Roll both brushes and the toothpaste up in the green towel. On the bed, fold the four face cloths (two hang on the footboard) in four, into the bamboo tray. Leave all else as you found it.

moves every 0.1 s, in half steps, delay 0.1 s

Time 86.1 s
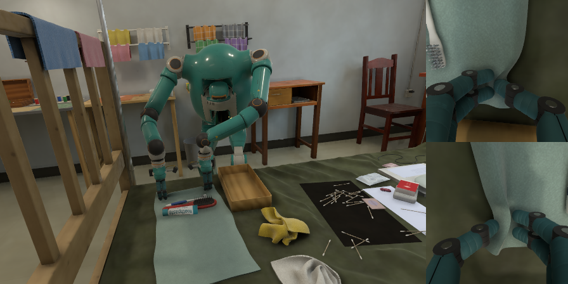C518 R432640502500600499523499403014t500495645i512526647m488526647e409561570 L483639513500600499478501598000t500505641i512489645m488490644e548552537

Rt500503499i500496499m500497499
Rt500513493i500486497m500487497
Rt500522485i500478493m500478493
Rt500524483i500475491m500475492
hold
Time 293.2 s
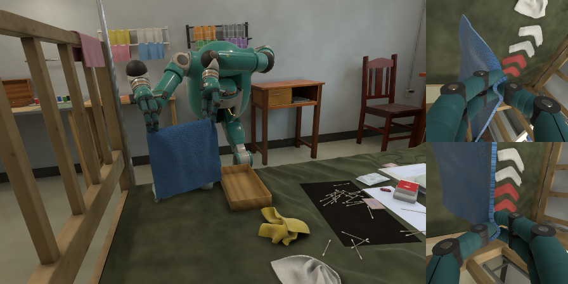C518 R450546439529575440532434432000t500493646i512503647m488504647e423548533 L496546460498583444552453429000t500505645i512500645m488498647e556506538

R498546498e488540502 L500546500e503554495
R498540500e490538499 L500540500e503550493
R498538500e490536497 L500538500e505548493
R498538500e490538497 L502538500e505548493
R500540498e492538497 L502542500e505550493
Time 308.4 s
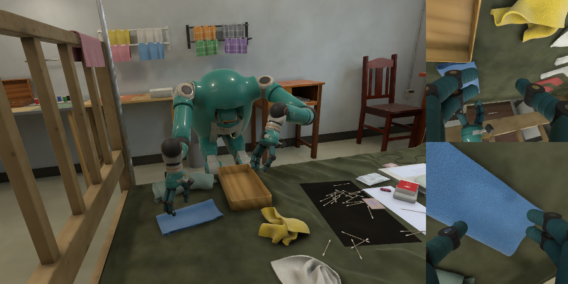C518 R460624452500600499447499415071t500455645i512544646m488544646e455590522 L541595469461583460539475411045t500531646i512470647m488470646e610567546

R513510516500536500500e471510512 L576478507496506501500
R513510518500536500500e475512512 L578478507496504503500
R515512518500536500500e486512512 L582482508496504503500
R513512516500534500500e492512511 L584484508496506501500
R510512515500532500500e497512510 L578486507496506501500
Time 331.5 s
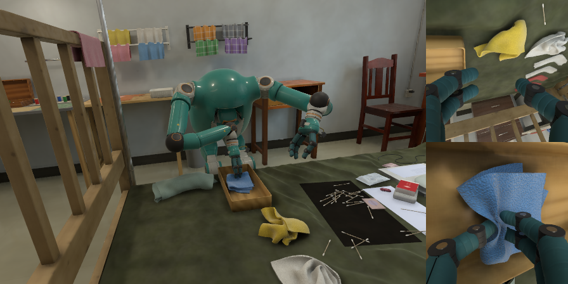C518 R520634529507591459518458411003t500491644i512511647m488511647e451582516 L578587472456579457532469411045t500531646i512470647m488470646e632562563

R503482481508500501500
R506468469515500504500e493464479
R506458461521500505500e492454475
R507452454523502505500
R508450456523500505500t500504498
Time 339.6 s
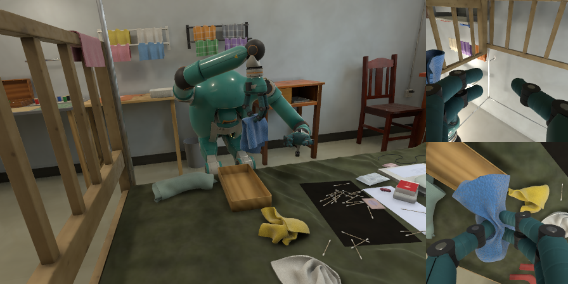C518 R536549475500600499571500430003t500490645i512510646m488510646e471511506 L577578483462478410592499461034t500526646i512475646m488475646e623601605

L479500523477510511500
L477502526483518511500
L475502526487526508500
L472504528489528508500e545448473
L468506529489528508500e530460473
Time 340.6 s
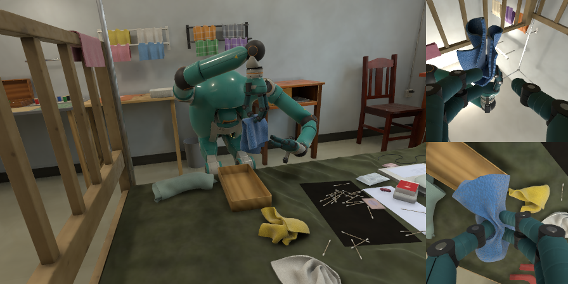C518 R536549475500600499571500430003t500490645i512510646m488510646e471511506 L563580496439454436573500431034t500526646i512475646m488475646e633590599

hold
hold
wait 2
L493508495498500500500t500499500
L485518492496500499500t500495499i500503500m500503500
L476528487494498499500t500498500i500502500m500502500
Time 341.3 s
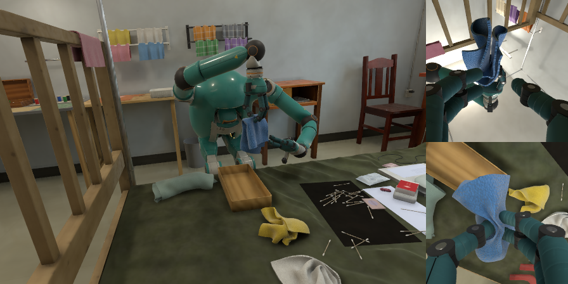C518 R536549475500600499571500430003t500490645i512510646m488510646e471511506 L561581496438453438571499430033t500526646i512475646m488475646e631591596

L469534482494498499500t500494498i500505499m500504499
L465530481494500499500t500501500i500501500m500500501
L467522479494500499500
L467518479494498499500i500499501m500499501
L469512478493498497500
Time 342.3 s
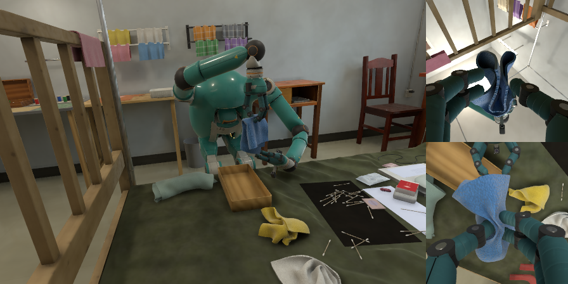C518 R536549475500600499571500430003t500490645i512510646m488510646e471511506 L546589486438448441573490432030t500524645i512477646m488477647e616600584

L479476479
L484480484
L488484490
hold
hold
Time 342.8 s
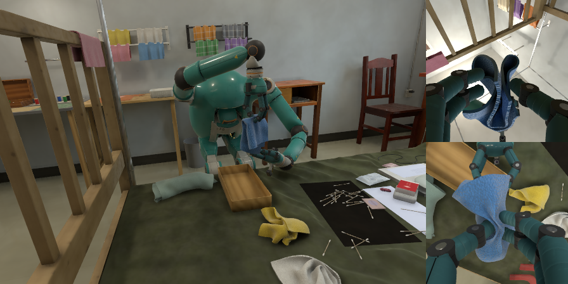C518 R536549475500600499571500430003t500490645i512510646m488510646e471511506 L540584481438448441573490432030t500524645i512477646m488477647e613599578

L500500500
hold
Lt500497500i500504500m500505499
Lt500496500m500506499
Lt500496500i500505500
Lt500496500i500505500m500505500
Lt500496500i500505500m500504500
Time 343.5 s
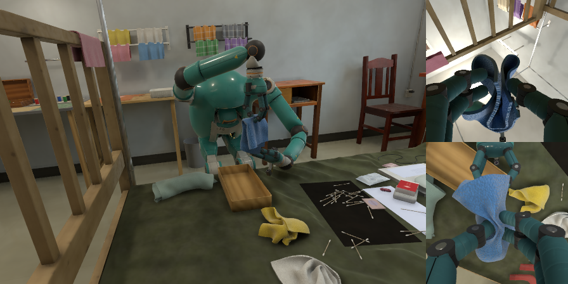C518 R536549475500600499571500430003t500490645i512510646m488510646e471511506 L540583480438448441573490432021t500520645i512481646m488482646e613599578

Lt500496500i500505500m500504500
Lt500496500i500505500m500504500
Lt500496500i500505500m500504500
Lt500496500i500505500m500504500
Lt500496500i500505500m500504500
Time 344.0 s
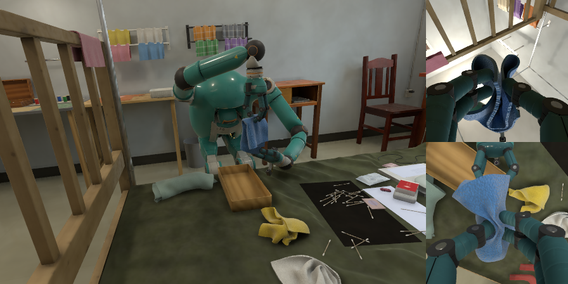C518 R536549475500600499571500430003t500490645i512510646m488510646e471511506 L540583480438448441573490432008t500513645i512489647m488489646e613599578

Lt500496500i500505500m500504500
Lt500496500i500505500m500504500
Lt500496500i500505500m500505500
Lt500496500i500505500m500505500
Lt500495500i500506500m500505500
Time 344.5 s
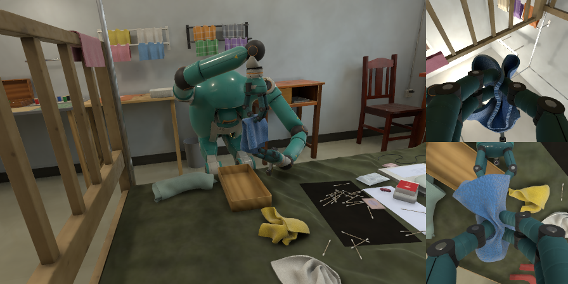C518 R536549475500600499571500430003t500490645i512510646m488510646e471511506 L540583480438448441573490432000t500510646i512494648m488494647e613599578

Lt500494500i500506499m500506500
Lt500493497i500507497m500506498
Lt500480489i500517491m500516492
Lt500470481i500526485m500524486
Lt500468479i500527484m500525485
hold
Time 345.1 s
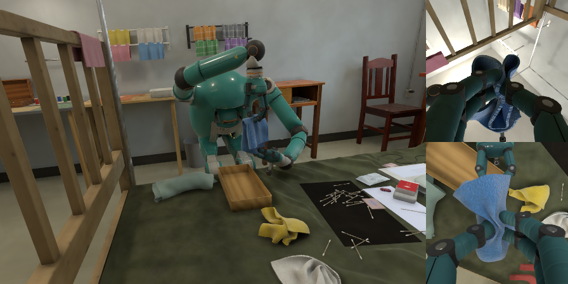C518 R536549475500600499571500430003t500490645i512510646m488510646e471511506 L540583480438448441573490432000t500507646i512498647m488497647e613599578

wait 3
R500498500 L500496500
R500486500e508508499 L500486500e491498505
R500470500e512504502 L500472500e480488513
R500458502e515488506 L500460500498502500500e474474514
R500448502e516476510 L500450500e476468514
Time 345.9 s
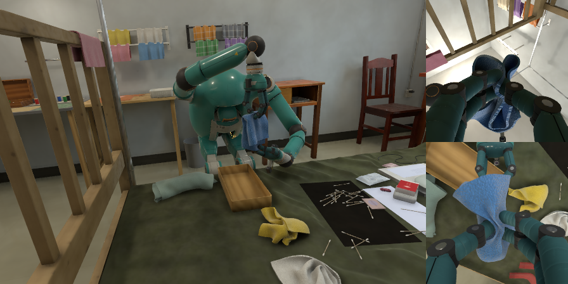C518 R536545475500600499572500430003t500490645i512510646m488510646e473512506 L540579480438448441573490432000t500507646i512498647m488497647e611598580

R500448500e516472512 L500450500500500500500e482466513
R500452500e514470512 L500452500e486464512
R500460500e512470510 L500458500e485464508
R500462500e510468511 L500462500e485464508
R500462500e508468511 L500462500e487464506
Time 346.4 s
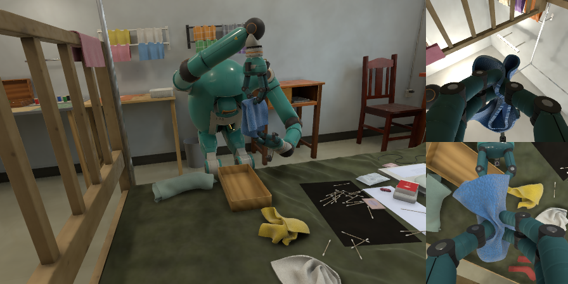C518 R536531475500600499572500430003t500490645i512510646m488510646e477502510 L540564480438447442573490432000t500507646i512498647m488497647e605586583

R500462500e510466511 L500462500e487464506
R502464500e507466509 L500462500e487466506
R500462498e507462509 L500462500e489466506
R500462500e507462509 L500464500e487466506
R500466500e505462509 L500466500502500500500e483466507
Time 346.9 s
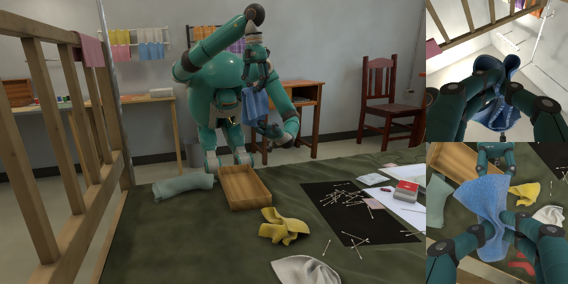C518 R536521475500600499572500430003t500490645i512510646m488510646e479494512 L540555480438447442572490432000t500507646i512498647m488497647e603579584

R500476500e503468508 L500476500e481470507
R500490498 Le483486507
hold
hold
R500496500500500500500
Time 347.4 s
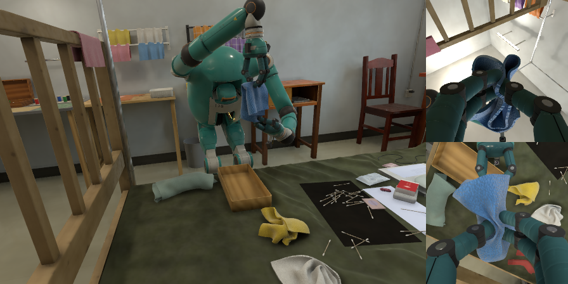C518 R536517475500600499572500430003t500490645i512510646m488510646e479489513 L540551480438448441572490432000t500507646i512498647m488497647e598573586

hold
hold
hold
hold
R495500497500500498500 L504498497506498499500
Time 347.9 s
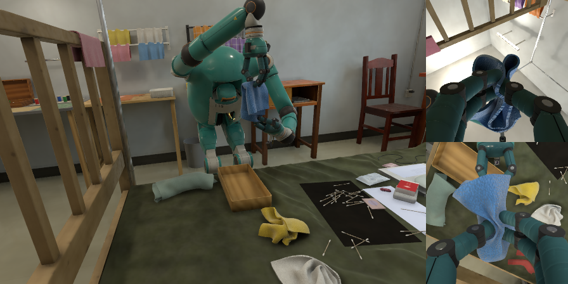C518 R536517475500600500572500430003t500490645i512510646m488510646e480488513 L540551480438448441573490432000t500507646i512498647m488497647e599573585

R491504493e481498497 L507494495511494494500
R484510490497500494500e464502491 L513492490517490491500
R480512487495500493500e456500488 L518490487523488489500
R476514485495500493500e454500489 L520488485526488486500
R478514485495500493500e454500493 L520488485526486486500e533484501
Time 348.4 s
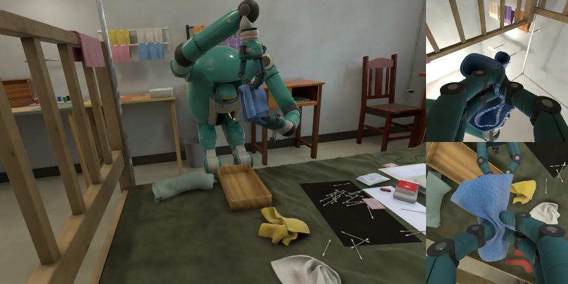C518 R532520472504600496571494430003t500490644i512510646m488510646e471489511 L544549477440464428578495437000t500507646i512498647m488497647e607570588

R478516485495500493500e457502494 L520486485526486486500e548468497
R478514485497500492500e457504496 L520486487527486488500i500524486
R482514486497500492500 L516490487526486486500
R484512488495500491500 L514490488526486486500
R486514490495500493500 L513490490527486488500
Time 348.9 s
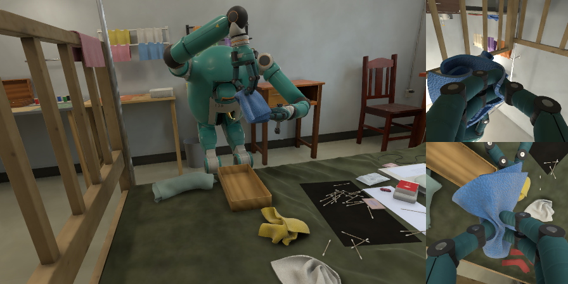C518 R527524468512599492570486430003t500490644i512510646m488510646e460491510 L549547473447491415585499447000t500507646i512499647m488497647e620559586

R486512490495500493500 L513488490524488486500
R491512491497500492500 L511488490519490481500e536438467
R493512491497502492500 L509488491515494478500
R495512493499502494500 L507492493510498472500
R495510495499502494500 L507490495504500469500
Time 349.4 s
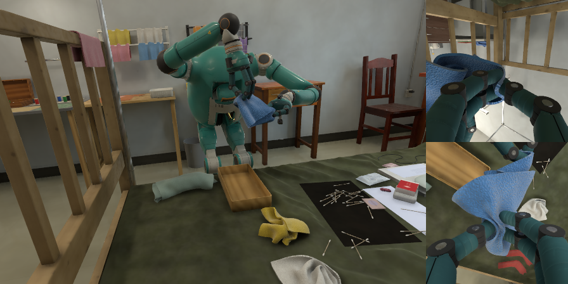C518 R525527466518598489569480430003t500490644i512511646m488510646e455494509 L551545471454512412588494454000t500507646i512499646m488497646e627546579

R495510495499502494500 L505490495501502467500
R495510495499502494500 L505490493503504467500
R495510495499502494500 L505492493503502467500
R495510495499502494500 L505492495503502467500
R495510495499502494500 L504492497503502467500
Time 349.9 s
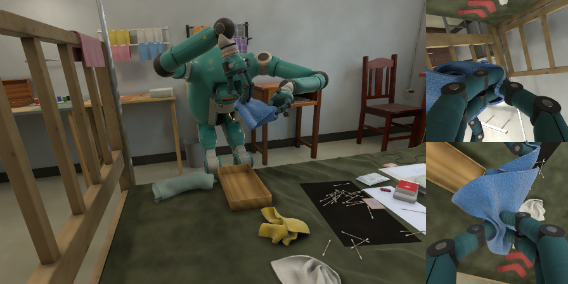C518 R523530464523597488566476429003t500490644i512511646m488510646e450497509 L553543470460529413581466451000t500507646i512500646m488498646e632525571

R497510496499502494500 L503490495501502467500
R497508496499502494500 L501492496501504467500
R495508497499502494500 L503492495503502467500
R495508497499502494500 L503492495503502467500
R495510497499502494500 L502492498504502469500
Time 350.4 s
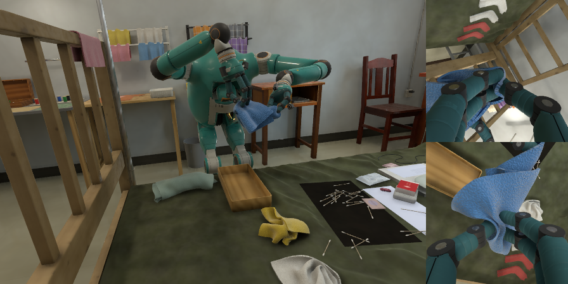C518 R523533463528595487563471428003t500490644i512511646m488510646e447500509 L554542469469542415566445449000t500506645i512500646m488498646e631512565

R497510496499502494500 L502494498504502469500
R497508496499502494500 L500494498503502467500
R497508496499502494500 L499494496501502467500
R497510496499502494500 L501492496501502467500
R497510496499502494500 L501494496503502467500
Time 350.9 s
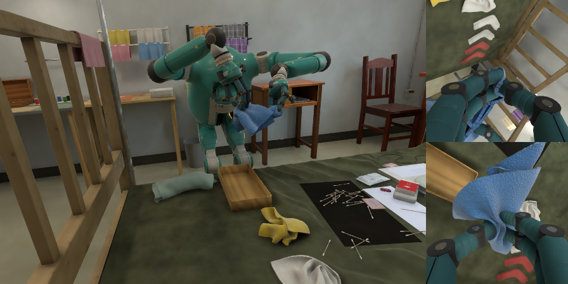C518 R522535462533593486560468427003t500490644i512511646m488510646e444502510 L555540468479550416548430447000t500506645i512500646m488498646e628505561

R497508496499502494500 L500494498502502469500
R498506498 L500496498501502482500
L502498500
hold
hold
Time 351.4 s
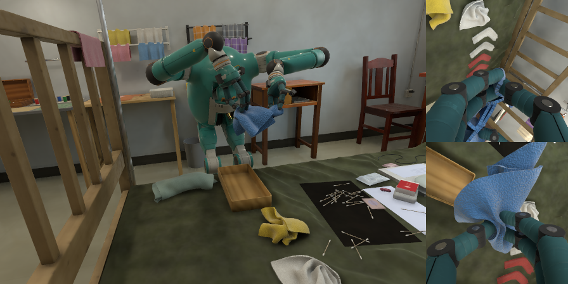C518 R522537462535592485558466426003t500490644i512511646m488510646e442504510 L556539468487554417534424445000t500506645i512500646m488498646e625500558

hold
R498504498500502498500t500504499 L500498498500500486500
R497508496499502494500t500499500i500500499m500500499 L501496496502502473500
R497512496499502494500t500490501i500509500m500509500 L499494496503502467500
R497512496499502494500t500483501i500514500m500514500 L502492498501502467500
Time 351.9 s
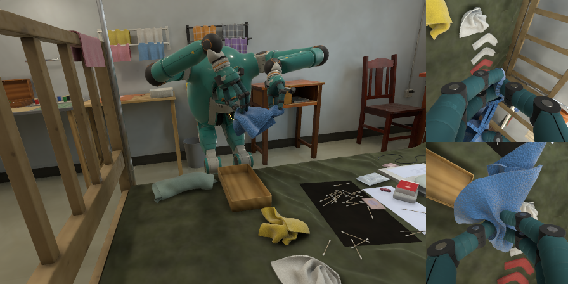C518 R522538461538591485557464426005t500489644i512512646m488512646e441505510 L556539467493556418524421444000t500506645i512500646m488498646e623498556

R497512496499502494500t500484501i500515500m500514500 L504494497501502467500
R499512496499502494500t500491500i500509500 L504494497503502467500
R499514496501502494500m500504500 L501494496503502467500
R497514496499502494500 L503494495501502467500
R497514496499502494500 L503494495501502467500
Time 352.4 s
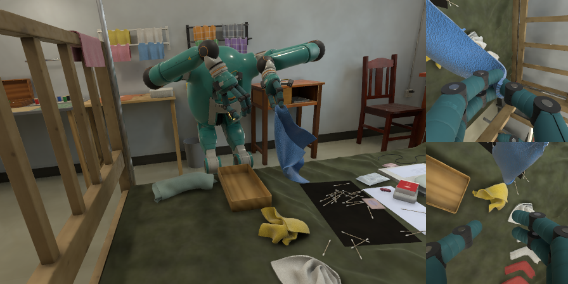C518 R521542460542589483553461425036t500473645i512526646m488526646e437509511 L557537466511557419495419442000t500506645i512500646m488498646e615492551

R497516496499504494500 L504494497502500469500
R499518494501512490500 L505494495501496480500
R499522494502520486500 L509494495503492490500
R501524494503524481500 L509494495502490498500
R501528492503524481500 L509494495502488500500
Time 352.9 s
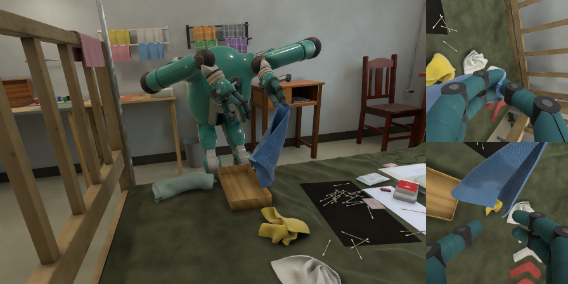C518 R521547459549584478538457418036t500473645i512526646m488526646e433515513 L559536465523556421485421440000t500506645i512499646m488498646e610489548

R503532492501526482500 L513492494502486500500
R503532492501526482500 L515492492502488500500
R503534493503526481500 L515494494502488500500
R505534493503526481500 L513494494502488500500
R505534493501526480500 L513492494500486500500
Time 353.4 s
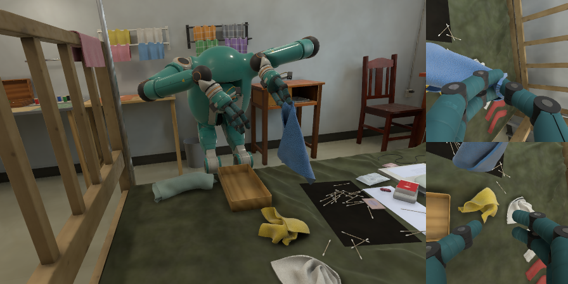C518 R522556456556576467509455411036t500473645i512526646m488526646e428523516 L564534463532558425492423437000t500506645i512499646m488498646e607488547

R503532493501526480500 L511494494500486500500e483488494
R501530496503526481500 L509496495502488500500e485490494
R502526500503526481500 L508496497502488500500
R502522502503522477500 L508500497502490500500
R501520504502518475500 L506500497502490500500
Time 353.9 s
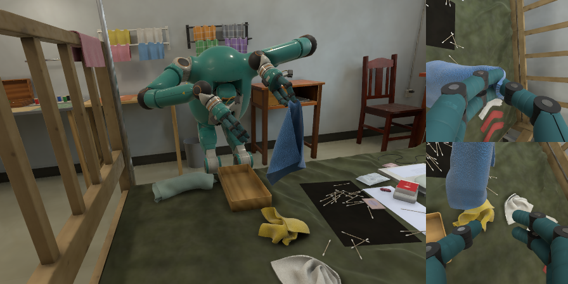C518 R523563455561566456480459411036t500473645i512526646m488526646e425533521 L566533462540559430499423436000t500506645i512499646m488498646e604487545

R499520508502516473500 L504500499502492500500
R502520516502516471500 L504498499502492500500
R503520522504516471500 L504498499500492500500
R502518526504514471500 L502500500500492500500
R503518532502514471500 L504502499502492500500
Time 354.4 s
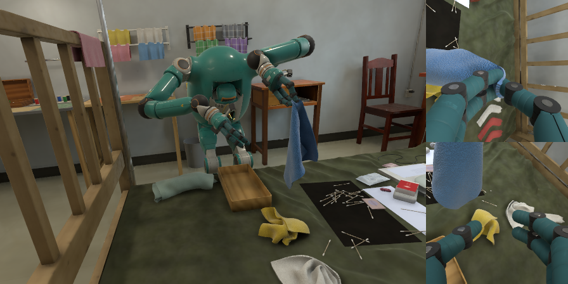C518 R524568460569551448458470415036t500473645i512526646m488526646e421546530 L568533462546559434504424435000t500506645i512499646m488498646e601487544

R503518536502516471500 L504500499502492500500
R504516540502516471500e500568559 L502498500502492500500
R504514542502516471500 L502500500502492500500
R505514546502516471500 L502500502500492500500
R503514548502514473500 L500500502500492500500
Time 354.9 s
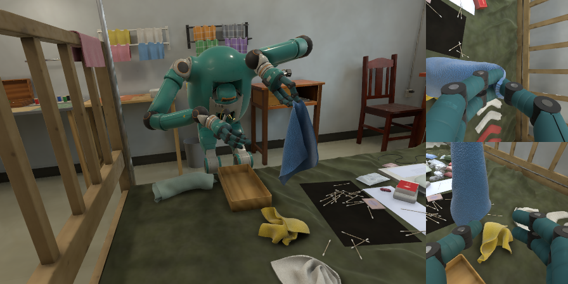C518 R525571469571535440441484421036t500473645i512526646m488526646e421561542 L568533462550560438508425434000t500506645i512499646m488498646e599487543

R503510546502514475500 L502500502502492500500
R502508544502512475500 L502500502502492500500
R503506534501510482500
R501504522501508490500 L498498500500496500500
R502502512501504494500
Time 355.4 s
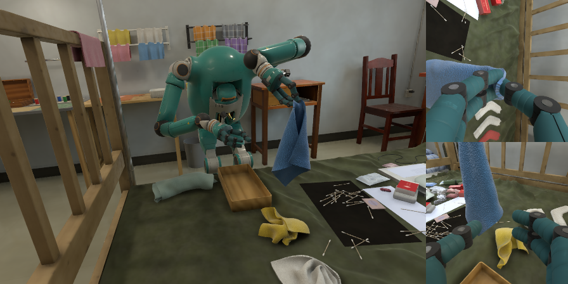C518 R526573480570522432431499428036t500473645i512526646m488526646e427577563 L569533462553561441512426434000t500506645i512499646m488498646e596488542

L500500500
hold
hold
hold
hold
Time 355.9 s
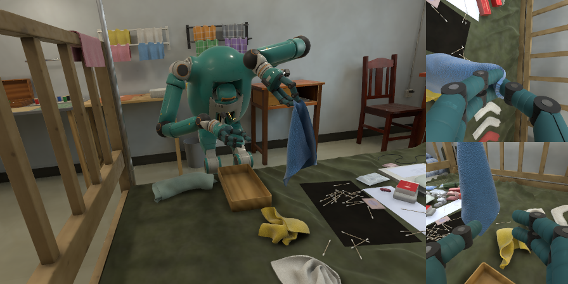C518 R526573481570521432430501428036t500473645i512526646m488526646e429578566 L569533462554561442513426434000t500506645i512499646m488498646e596488542

hold
hold
hold
hold
hold
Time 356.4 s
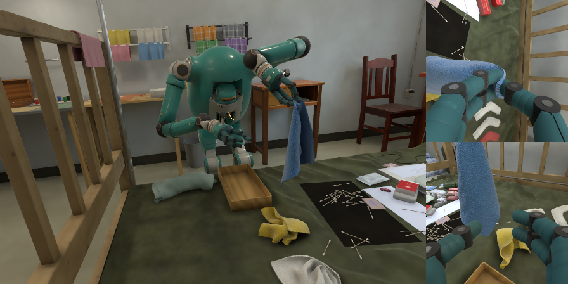C518 R526573481570521432430501428036t500473645i512526646m488526646e429578566 L569533462554561442513426434000t500506645i512499646m488498646e596488542

hold
hold
hold
hold
hold
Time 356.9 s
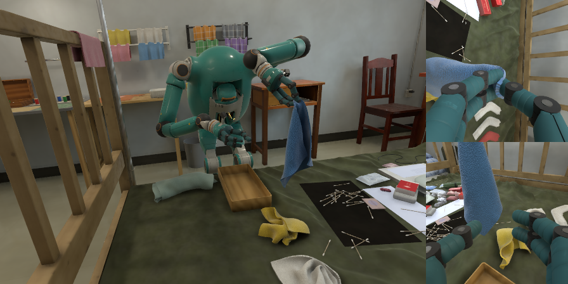C518 R526573481570521432430501428036t500473645i512526646m488526646e429578566 L569533462554561442513426434000t500506645i512499646m488498646e596488542

L500500500499496506500
L500500498498492512500
L501500496495488521500
L501500496494482529500
L504500497492480531500
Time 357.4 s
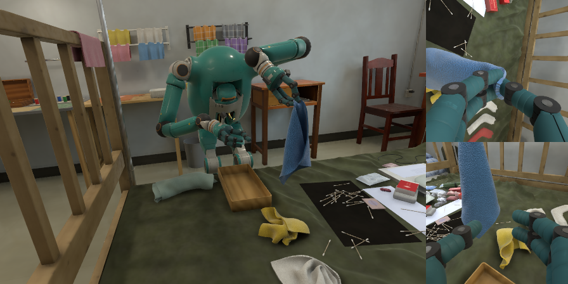C518 R526573481570521432430501428036t500473645i512526646m488526646e429578566 L569533462550567444530427439000t500506645i512499647m488498646e597489542

L503500495492480531500
L503500495492480531500
L503500495492482531500
L502500498492482531500
L502500498492480531500
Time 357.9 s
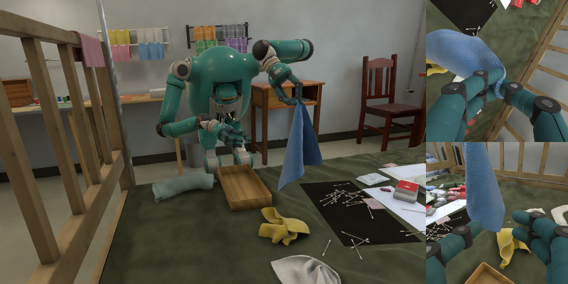C518 R526573481570521432430501428036t500473645i512526646m488526646e429578566 L569533461539576447560436452000t500506645i512499647m488498646e601492543

L501500496492480531500
L503500495492480531500t500471481
L504500497492480531500e520502509
L502502498492480531500
L502500498492478529500m500522487
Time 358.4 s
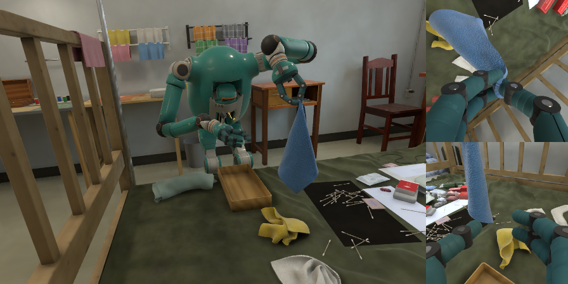C518 R526573481570521432430501428036t500473645i512526646m488526646e429578567 L570533460525581448584455470000t500506645i512499646m488499646e605494545

L500500498496476527500
L500500498498474525500
L500502498500472524500
L500502498500472524500
L500500498501470524500
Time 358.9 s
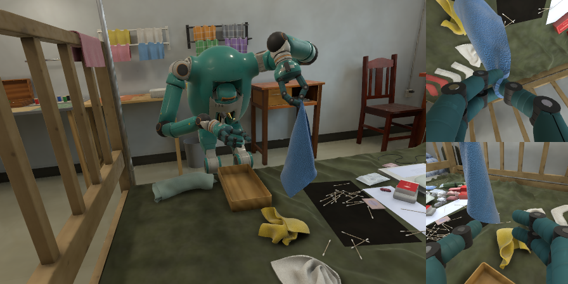C518 R526573481570521432430501428036t500473645i512526646m488526646e429578567 L569534460519585451596474491000t500506645i512499646m488499646e606496545

L500500498501470522500
L499500496499470522500
L500502498500470524500
L500502498501472522500
L500500498500484514500
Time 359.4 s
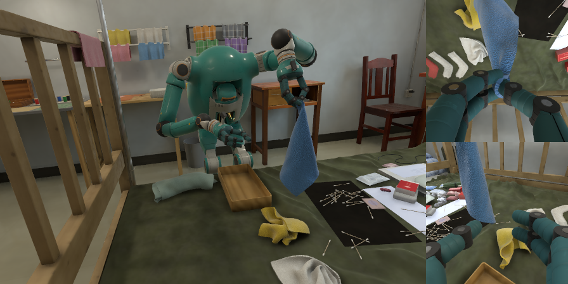C518 R526573481570521432430501428036t500473645i512526646m488526646e429578567 L569534459512589456598497521000t500505645i512499646m488500646e604498544

hold
hold
hold
hold
L500500500500498500500
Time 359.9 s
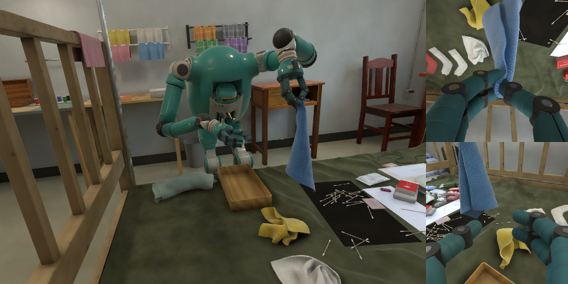C518 R526573481570521432430501428036t500473645i512526646m488526646e429578567 L569534459511589456597499523000t500505645i512499646m488500646e604498544

hold
L498500500500496502500
L500500500499486510500
L500500498501476520500
L500502498501472524500
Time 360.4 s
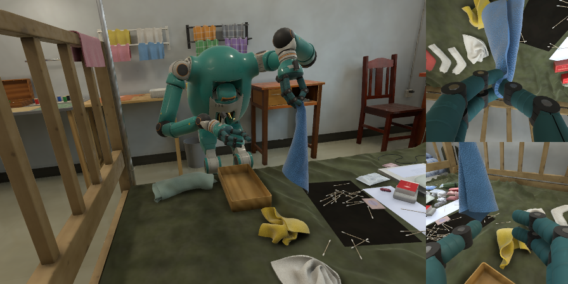C518 R526573481570521432430501428036t500473645i512526646m488526646e429578567 L569534459509590457594506533000t500505645i512499646m488500646e604499544

L500502500500470524500
L500500500499470522500
L500500498499470522500
L500502498501470522500
L500502498501470522500
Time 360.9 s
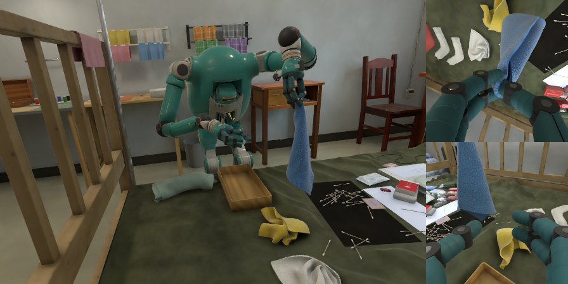C518 R526573481570521432430501428036t500473645i512526646m488526646e429578567 L569534458501591459578525557000t500505645i512499646m488500646e605501544

L498500498501468520500
L498500500500466516500e502498502
L498500500500464516500
L498500498500464516500
L498502498502466516500
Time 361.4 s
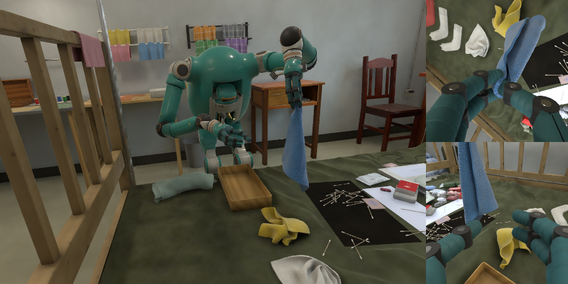C518 R526573481570521432430501428036t500473645i512526646m488526646e429578566 L568535458500591459551535578000t500505645i512499646m488500646e604502544

L498502500502466516500
L498500500502466514500
L498500498500466514500
L496500499500464516500
L496500501502466516500
